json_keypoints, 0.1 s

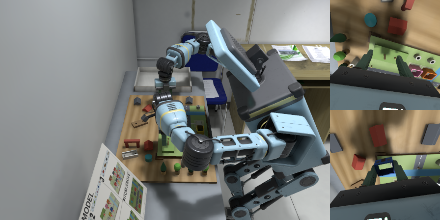R 523 -253 88, 1 0 -100, -98 -19 -1, 45. L 518 77 93, -1 0 -100, 7 -100 0, 66. Base. Camera 473 1008 952, 3 -80 -60, -100 -3 -1
{"right": {"points": [521.5, -253.0, 207.9, 555.0, -247.2, 88.3, 491.2, -259.7, 87.5]}, "left": {"points": [518.6, 76.9, 213.4, 520.5, 34.3, 93.3, 514.7, 120.2, 93.6]}, "base": [0.0, 0.0, 0.000]}

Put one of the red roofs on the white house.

{"right": {"points": [482.4, -220.3, 207.8, 509.1, -205.7, 87.9, 456.3, -234.5, 87.7]}, "left": {"points": [567.2, 67.3, 197.2, 571.1, 24.7, 77.1, 563.7, 110.5, 77.3]}}
